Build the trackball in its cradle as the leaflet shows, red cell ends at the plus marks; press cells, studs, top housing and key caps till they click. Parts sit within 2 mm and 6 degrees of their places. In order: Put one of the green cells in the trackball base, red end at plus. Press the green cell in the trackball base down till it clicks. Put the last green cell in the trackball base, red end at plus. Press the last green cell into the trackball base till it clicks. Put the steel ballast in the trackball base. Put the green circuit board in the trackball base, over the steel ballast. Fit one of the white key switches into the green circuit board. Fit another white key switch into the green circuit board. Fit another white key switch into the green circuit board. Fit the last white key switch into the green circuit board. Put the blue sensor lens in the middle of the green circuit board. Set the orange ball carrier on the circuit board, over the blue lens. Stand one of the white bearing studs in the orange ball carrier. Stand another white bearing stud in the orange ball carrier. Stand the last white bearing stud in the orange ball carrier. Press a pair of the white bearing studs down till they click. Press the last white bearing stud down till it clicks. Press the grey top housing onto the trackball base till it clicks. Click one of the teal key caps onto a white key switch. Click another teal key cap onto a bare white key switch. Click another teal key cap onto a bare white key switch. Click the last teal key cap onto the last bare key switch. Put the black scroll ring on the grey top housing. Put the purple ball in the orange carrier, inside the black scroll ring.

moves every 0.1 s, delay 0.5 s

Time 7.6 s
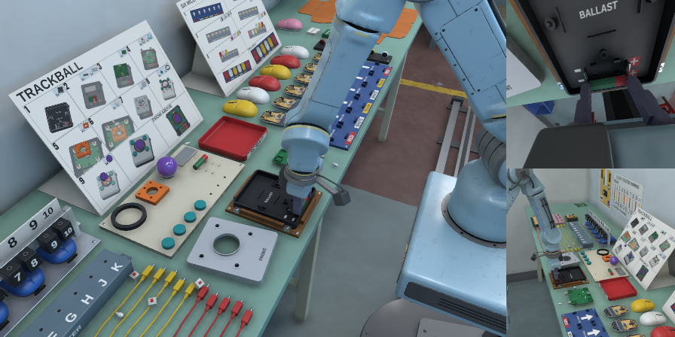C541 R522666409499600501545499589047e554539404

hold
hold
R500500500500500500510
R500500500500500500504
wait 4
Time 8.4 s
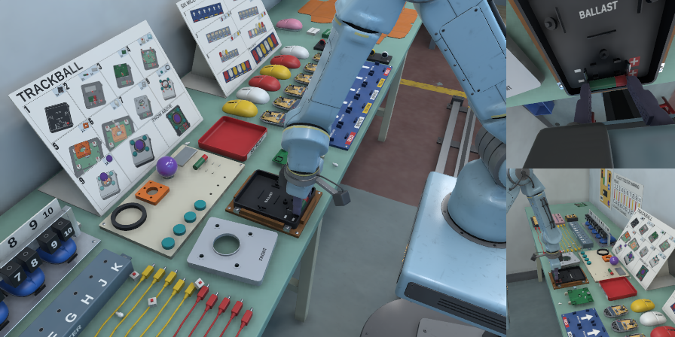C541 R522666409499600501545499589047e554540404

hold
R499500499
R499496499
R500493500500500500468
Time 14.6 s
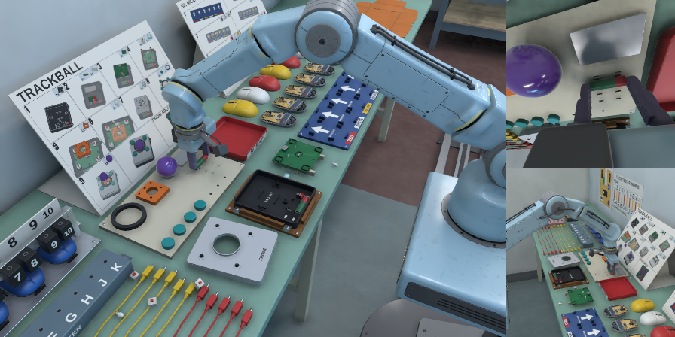C541 R464668448500600501545499589048e530573426

R500496500
R501492499
R508487494
R518484487
R533487478
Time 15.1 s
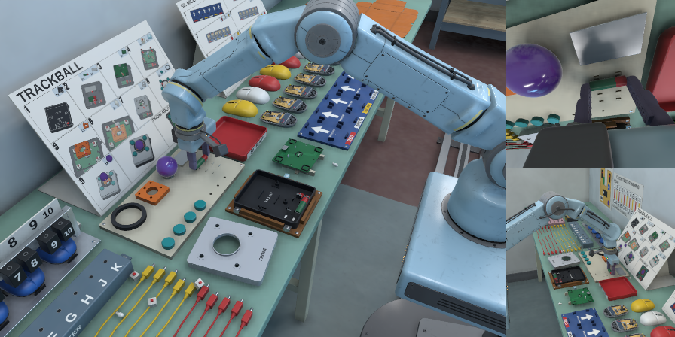C541 R464668448500600501545499589047e530573426

R545494470
R550497466
R551497466
R551497466
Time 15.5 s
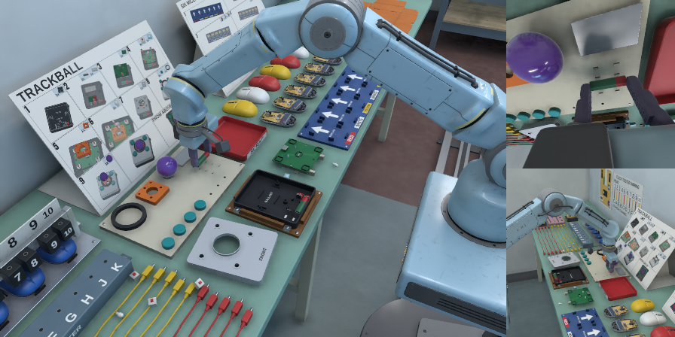C541 R466664446500600501545500589047e531570425

R550497466
R550497465
R549498467
R541503473
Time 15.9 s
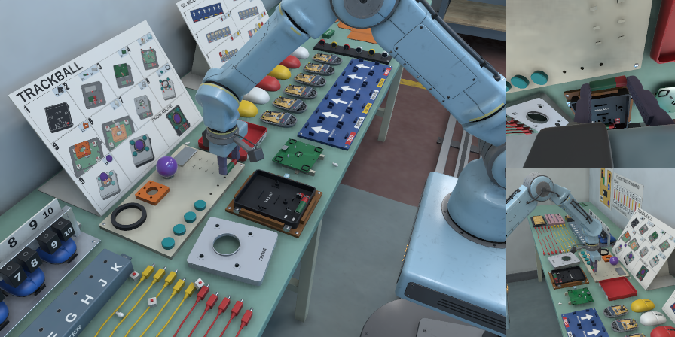C541 R485661433499600501545500589047e541554418

R530509480
R516509489
R505505496
hold
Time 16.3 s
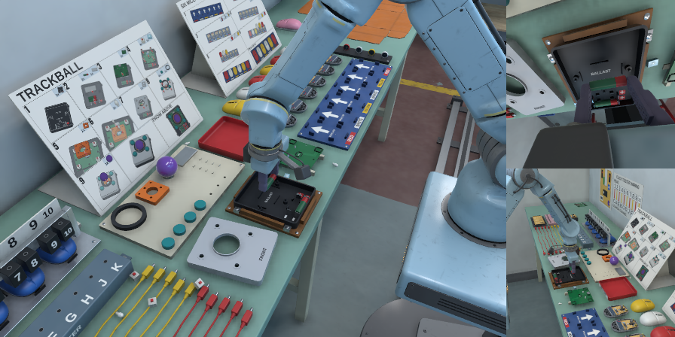C541 R507659418500600501545499589047e552542410

R499501500
hold
hold
hold
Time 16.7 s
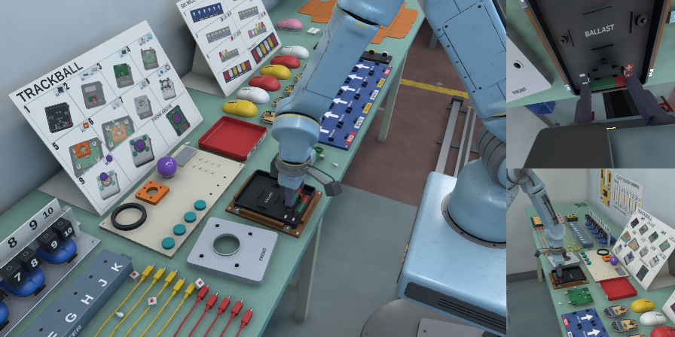C541 R518662411500600501545499589047e556538405

hold
R499502501500499501500
R499504501500499502500
R499505501501499502500
R499505501
R499505500
R500506500500500501500
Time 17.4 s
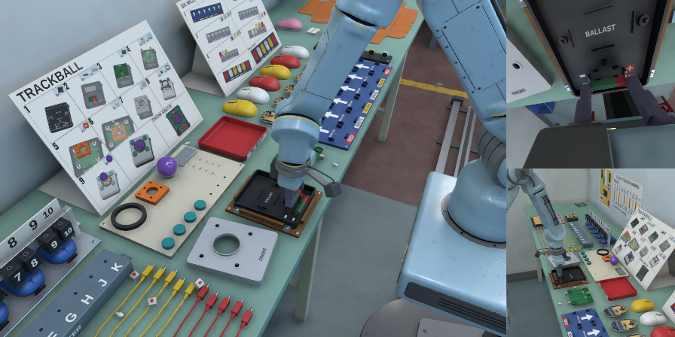C541 R518663411500600501545499589047e555539405

R500506500
R500505500
R499504501
R500500500500500500500
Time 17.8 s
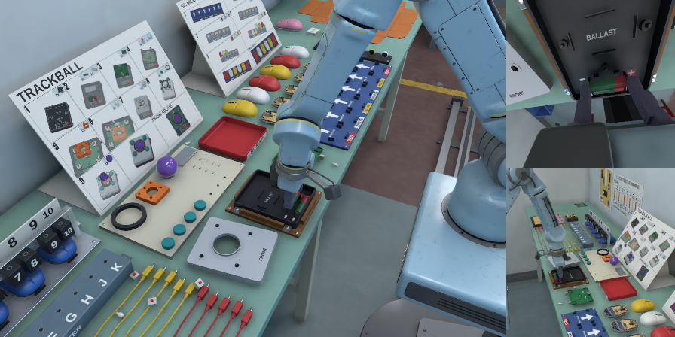C541 R518665411498600502544500590047e554540405

R499500501
hold
hold
hold
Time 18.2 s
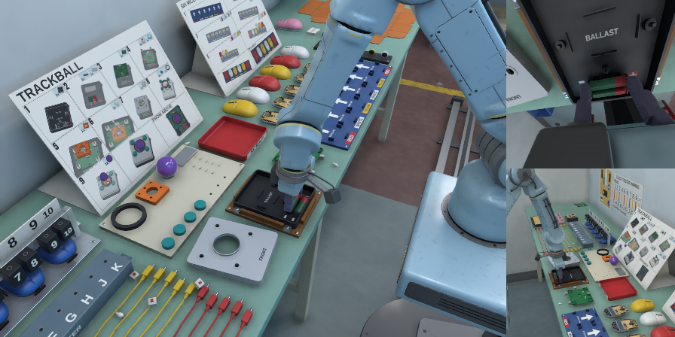C541 R518666411497600502544500590047e552541405

hold
hold
R499499501
R499498500
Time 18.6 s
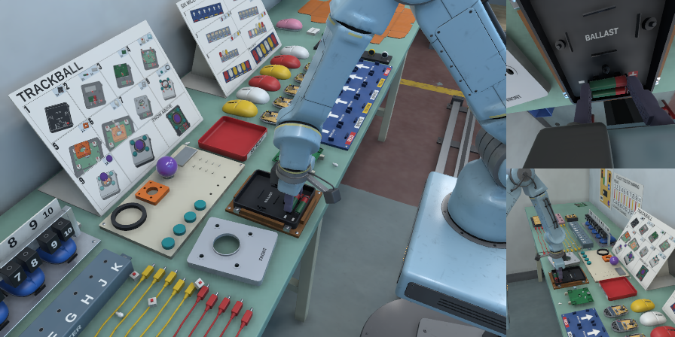C541 R518666411498600502544500590047e553541405

R499498501
R498498501
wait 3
R498500501
R498502501
R499503501
R499504501
R499504501
R499500500
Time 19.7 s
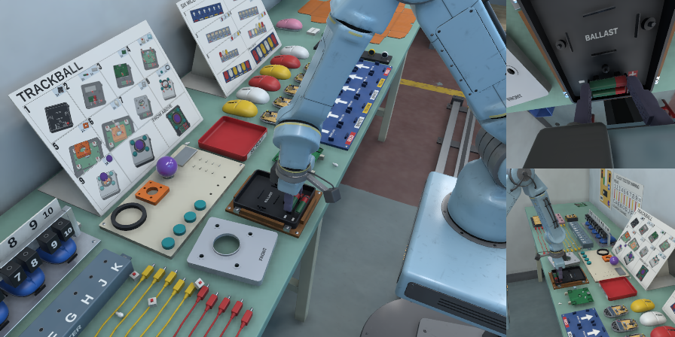C541 R518666411498600502545500589047e553540405

hold
R499500501
hold
hold
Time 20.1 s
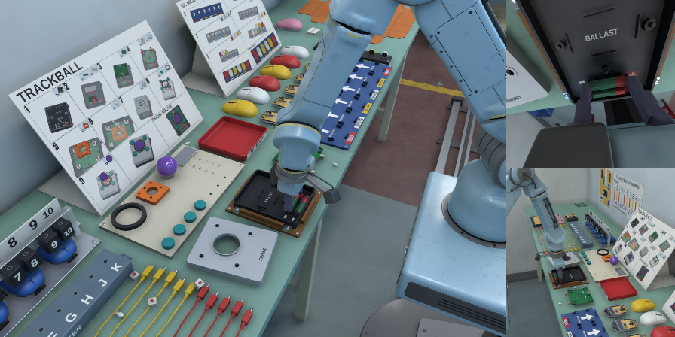C541 R518666411498600502545499589047e552541405

hold
R499499501
R499498500500500500500
R499498501
R498498501500499501500
hold
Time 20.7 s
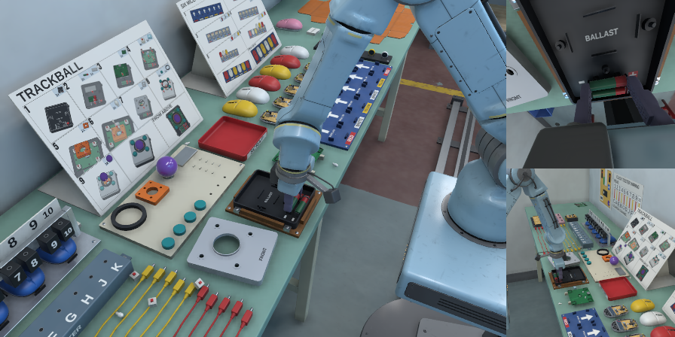C541 R518666411498600502545499590047e552541405

hold
hold
R499500501
R499502501
R499503501500500500500
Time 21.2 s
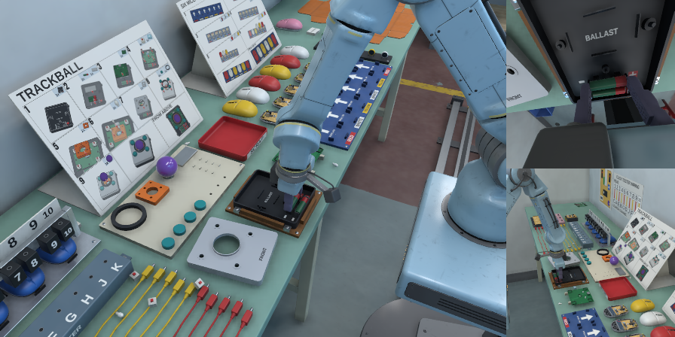C541 R518666411497600501544500590047e553541405

R499505501
R500500500500500500500
hold
hold
R499500501
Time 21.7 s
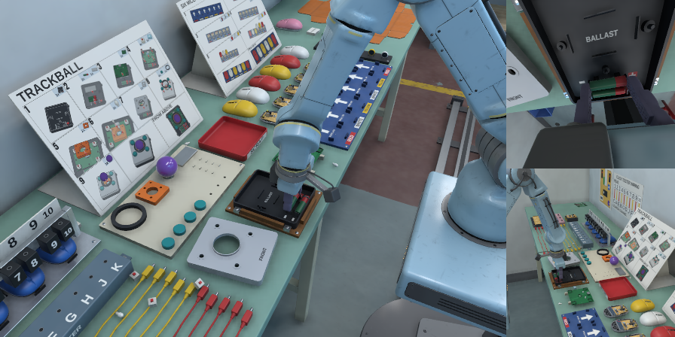C541 R518666411497600502544500590047e553540405

hold
hold
hold
R499499500
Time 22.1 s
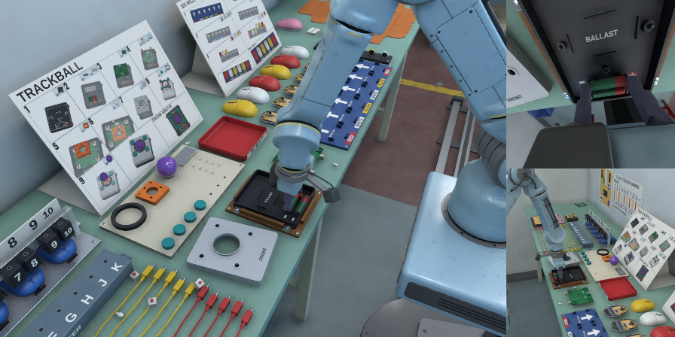C541 R518666412497600502545499590047e553541405

R500498500
R500498501
hold
R500499501
hold
R500500500
hold
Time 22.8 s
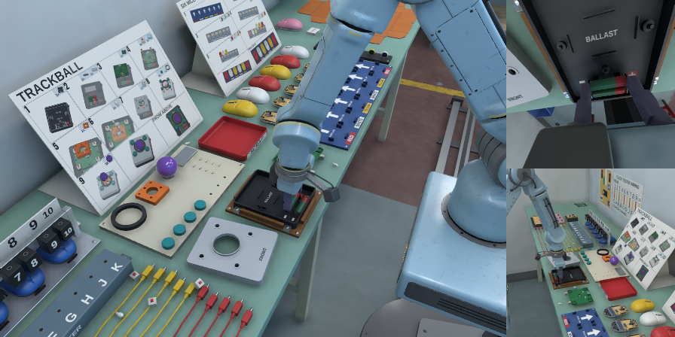C541 R518666412497600502544499590047e553540405

hold
R500502500499500500500
R500504500
R500505500
R500506500
R500500500
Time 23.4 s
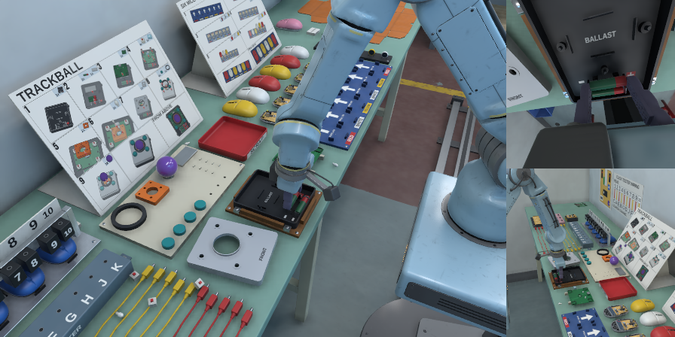C541 R517665412497600502544499590047e553540405

hold
hold
hold
hold
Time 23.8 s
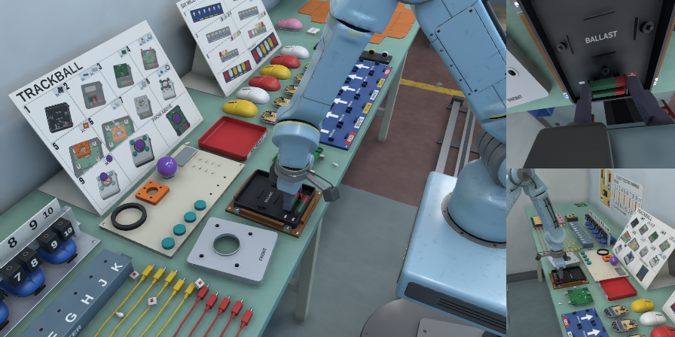C541 R517666412498600502544499590047e553541405

hold
R500499501
R500498500
R500498501
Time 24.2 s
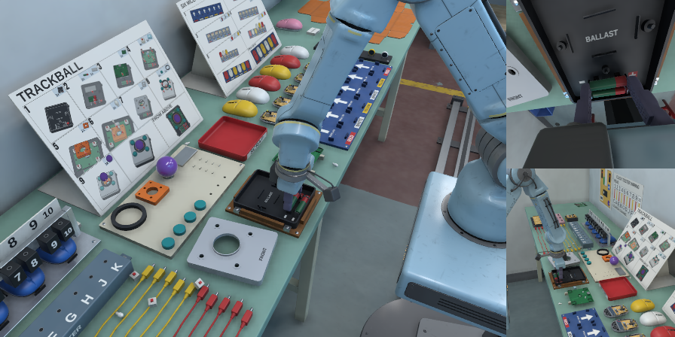C541 R518666412498600501545500589047e553540406

R500499501
R499499501
hold
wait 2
R500502500
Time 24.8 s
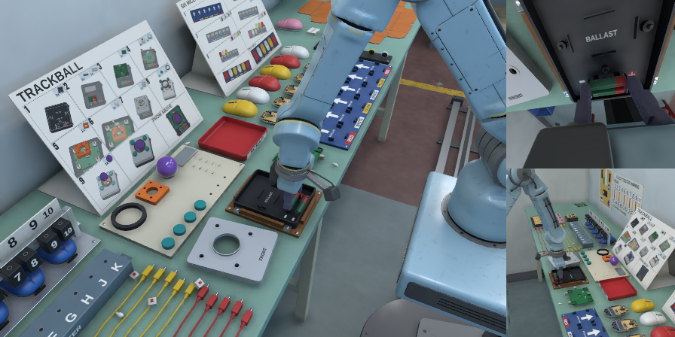C541 R518665412497600501544500590047e553540406

R500504500
R500505500
R501505500
R500500500500500500500
hold
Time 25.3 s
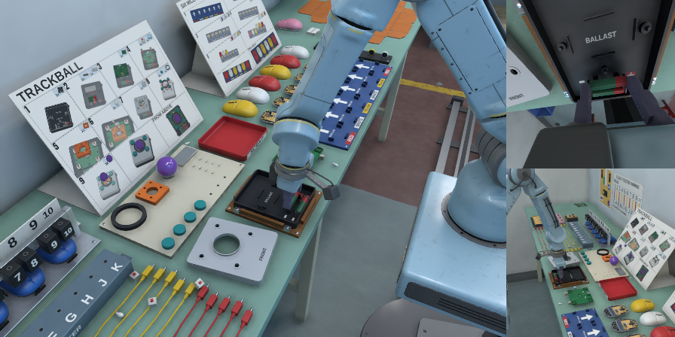C541 R517665412497600501544500590047e553540406

hold
hold
hold
hold
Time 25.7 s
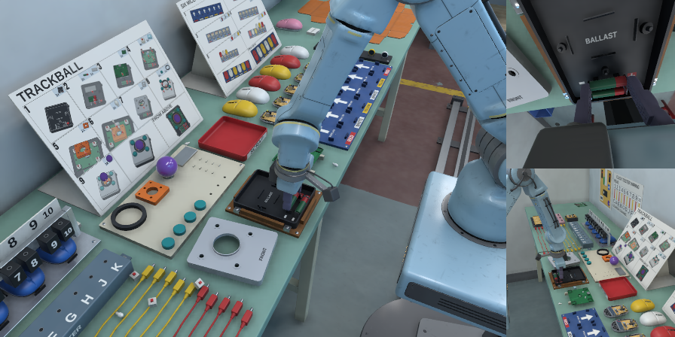C541 R517666412497600502544499590047e553541405

R500499500
R500498500
R501498500
hold
R501499500
hold
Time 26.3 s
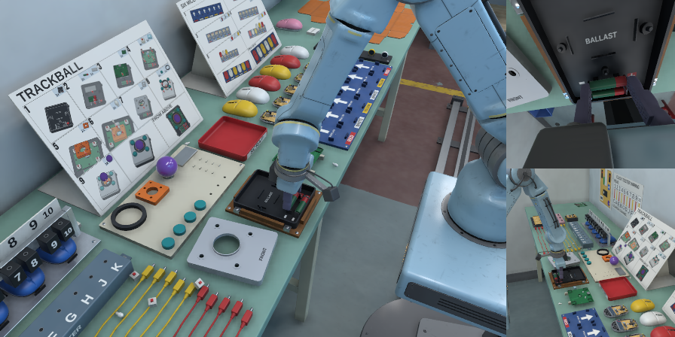C541 R517666412498600502544500590047e553540405

hold
hold
R500501500
R500502500
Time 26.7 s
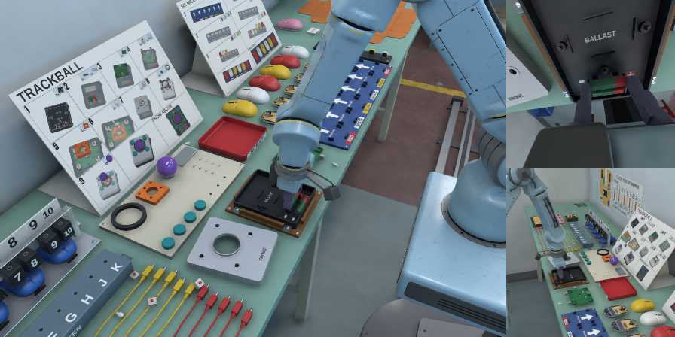C541 R518665412497600502544500590047e553540405

R500503500
R500504500
R501505501
R500500501
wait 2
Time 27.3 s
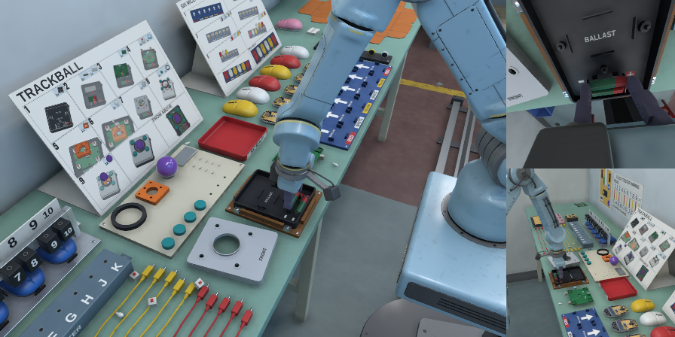C541 R518665412497600502544500590047e553540405

hold
hold
hold
R500498501
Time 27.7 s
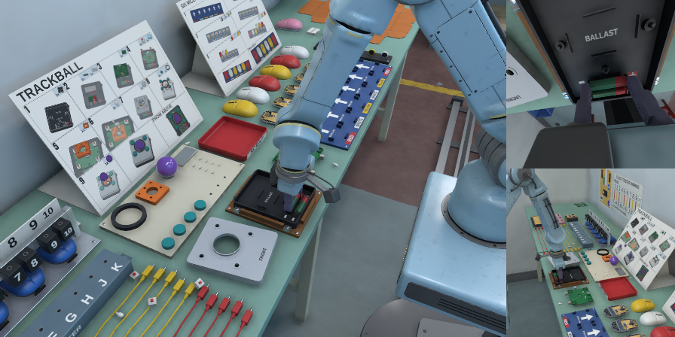C541 R518666411498600502545499589047e553541405

R500497501
R499497502
R499499502
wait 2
R500501501
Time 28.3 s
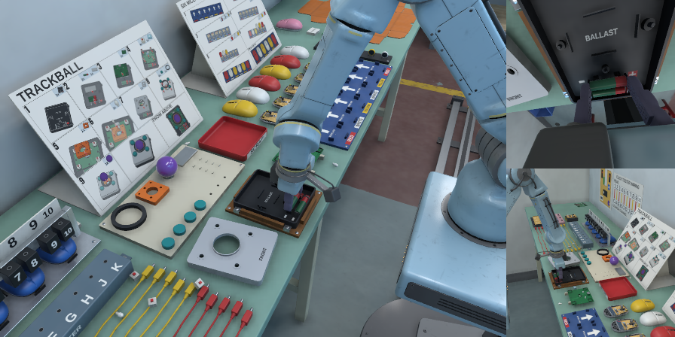C541 R518666411498600501545500589047e553540405

R500503501499499501500
R500504500
R500500500500500500500
hold
hold
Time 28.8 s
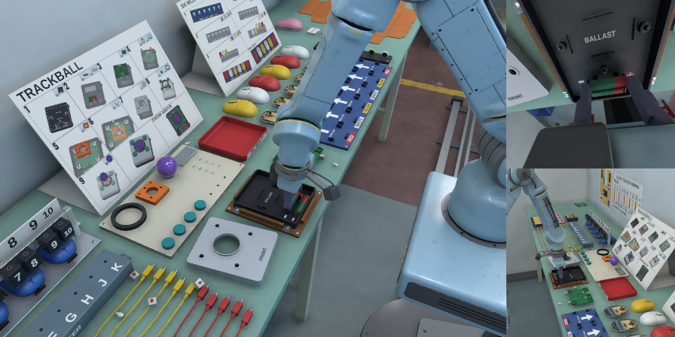C541 R518665412497600502544500590047e553540405

hold
hold
hold
hold
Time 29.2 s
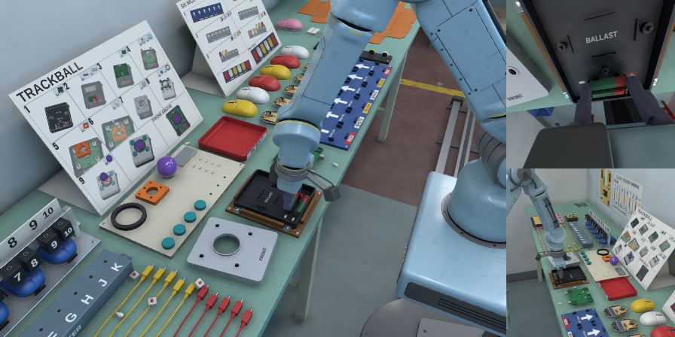C541 R517666412497600501544500590047e553540406

R501499500500500499500
R502498498
R502499497499500499500
R502502498
R501504500500500499500
R501504499500500499500
hold
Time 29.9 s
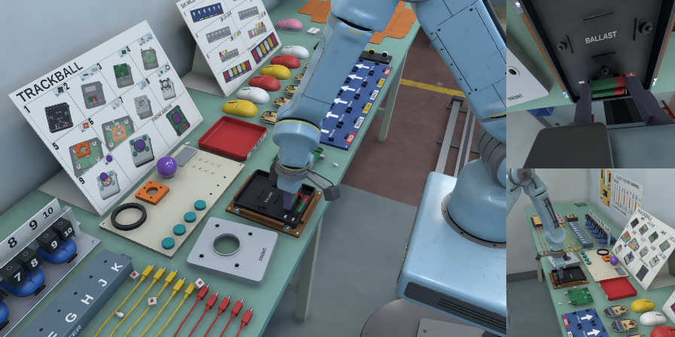C541 R518665412497600501544500590047e553540406

R500502500
hold
hold
R500500500
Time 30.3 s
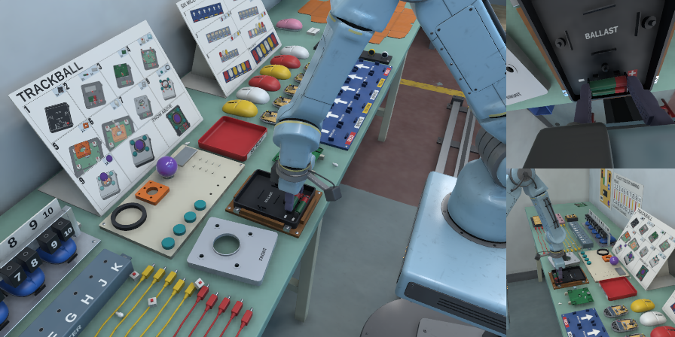C541 R518666411499600500544500590047e553540406

hold
hold
hold
R500500500500500500510
R500500500500500500504
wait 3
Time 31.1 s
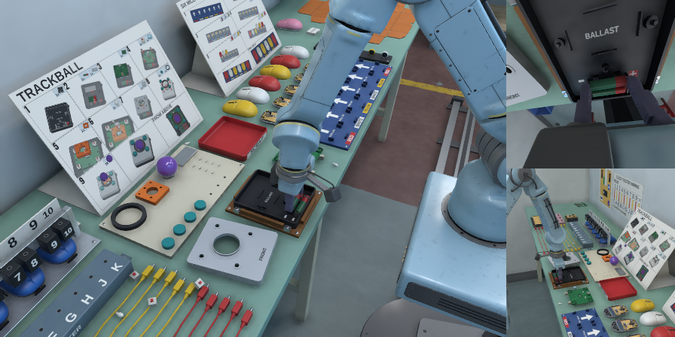C541 R518666411499600501544500590047e553541406

hold
hold
hold
hold
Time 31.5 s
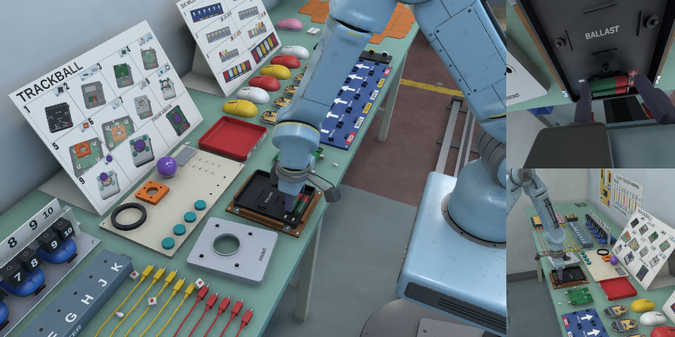C541 R518666411499600501544500590058e553541406

R499500500
R499496499
R501493501500500500468
R504494507
R506499512
R504501509499500499500
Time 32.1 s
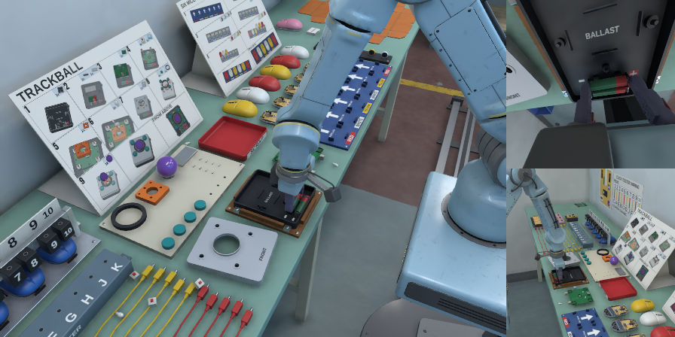C541 R518666411499600500544500590052e553541406

hold
hold
hold
hold
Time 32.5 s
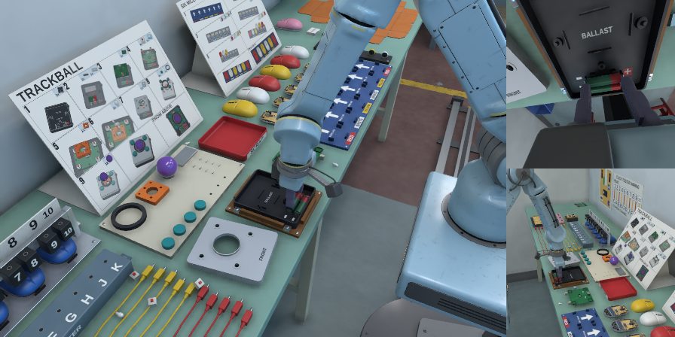C541 R519664413499600500544500590034e554539407

hold
R500501500
R500502500
R500503500
R501505500
R501506500
R500507500
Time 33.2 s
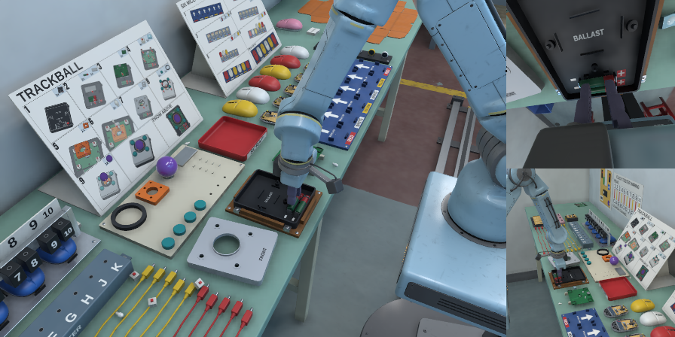C541 R520664414500600500544500590020e555539409

R500507500
R500500500
hold
hold
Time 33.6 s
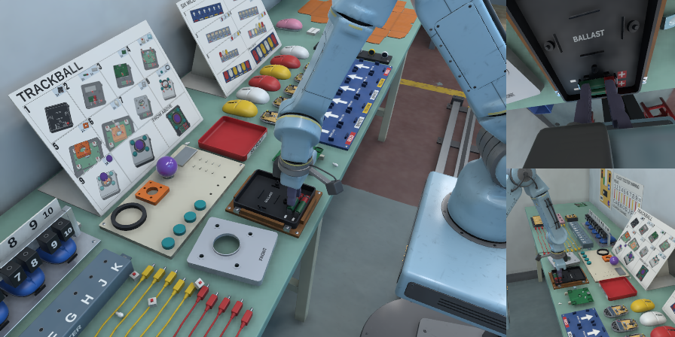C541 R520665414500600500544500590020e554540409

hold
hold
hold
R500497500
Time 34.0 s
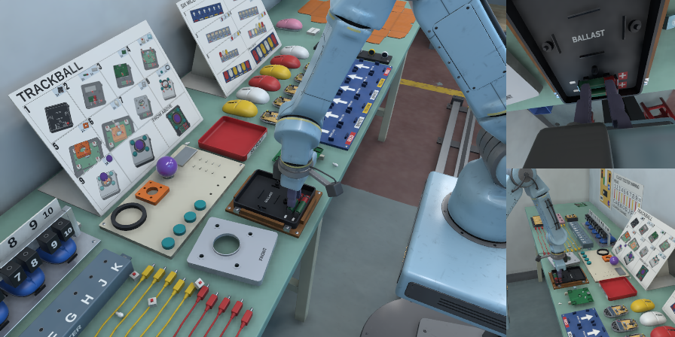C541 R520666414500600500544500590020e553540409

R499494501
R494489505500504500500
R486487510500510500524
R472491519500518500500
R460497527500526500500
R454501531500530500500
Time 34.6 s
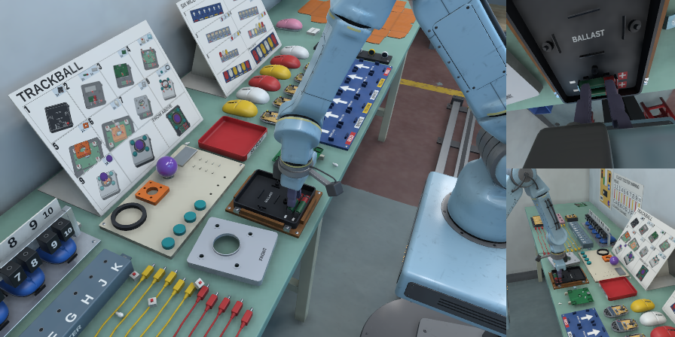C541 R520666414500600500544500590020e554540409

R455501531500530500500
R455501531500530500500
R454502532500530500500
R454502531500530501500
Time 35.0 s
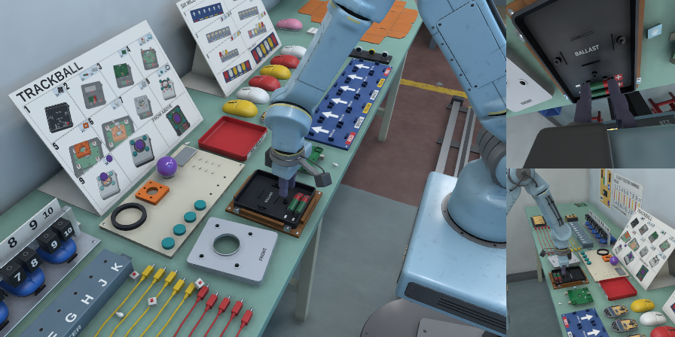C541 R513661419500600500557500582028e554540409

R455502531500530501500
R455502532500530500500
R456502531500529500500
R459502528500527501500
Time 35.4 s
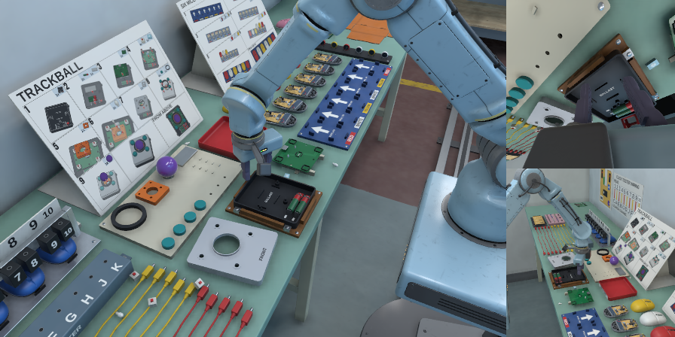C541 R494662433500600500587500549044e544549411

R461502527501526501500
R465502524501523500500
R471501520500519500500
R479501515500514501500
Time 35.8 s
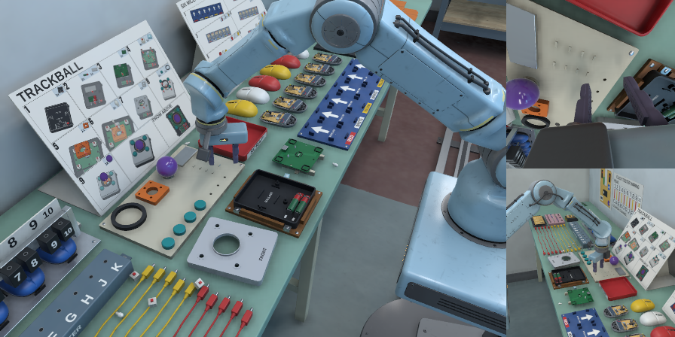C541 R474662446501600500600499505044e532564414

R490503508
R497503502500501501500
hold
R500501500
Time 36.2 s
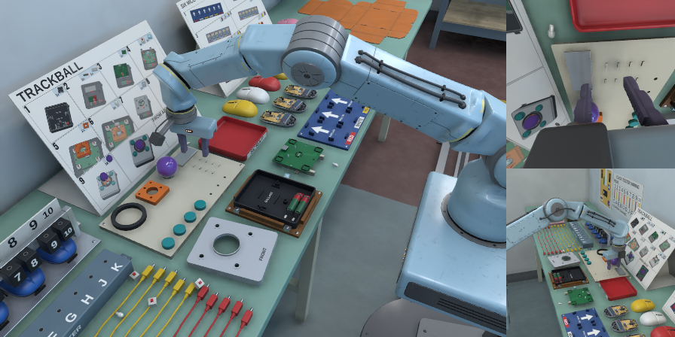C541 R457663458501600500594499467044e524584420

hold
hold
hold
R500506501
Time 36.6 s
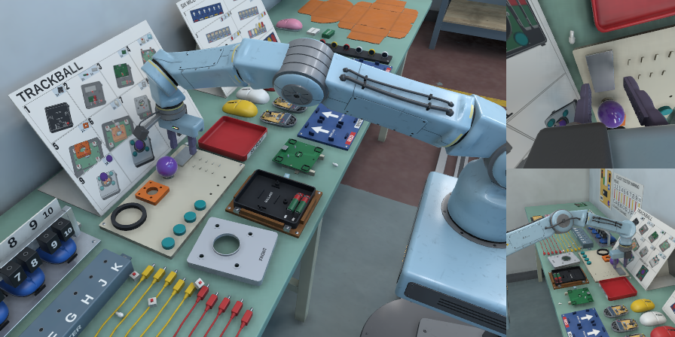C541 R451664462500600500589500455044e521593425

R500511502500499500500
R500513502
R500510501
R501506500
R501502499
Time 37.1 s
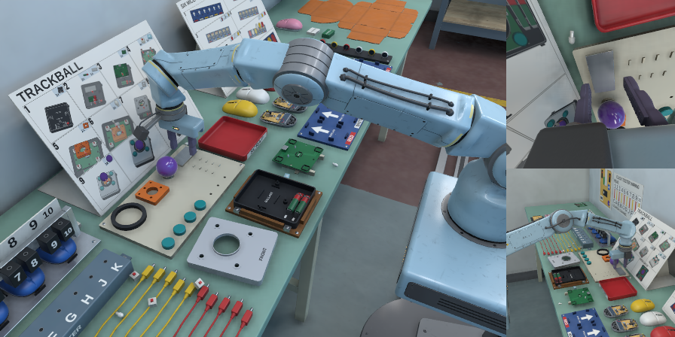C541 R451664462500600500589500455044e521593424

hold
hold
R500500500500500500484
hold
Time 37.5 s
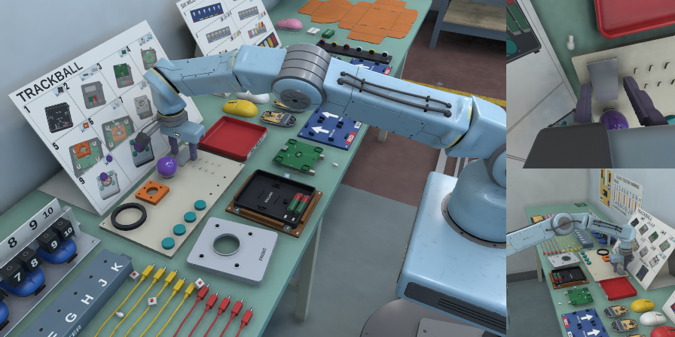C541 R451669462500600500590500456044e521596425

hold
hold
hold
hold
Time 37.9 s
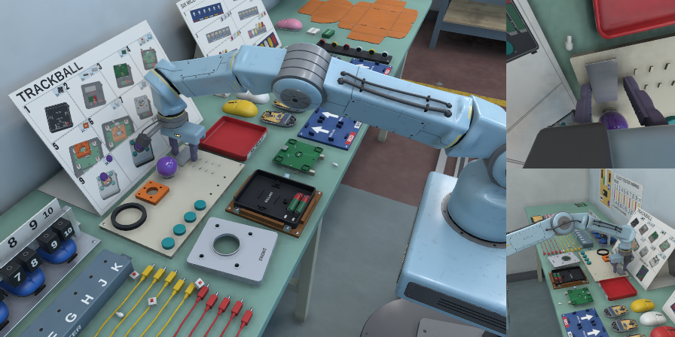C541 R452669462500600500590500456044e521596425

R500500500500500500490
hold
hold
hold
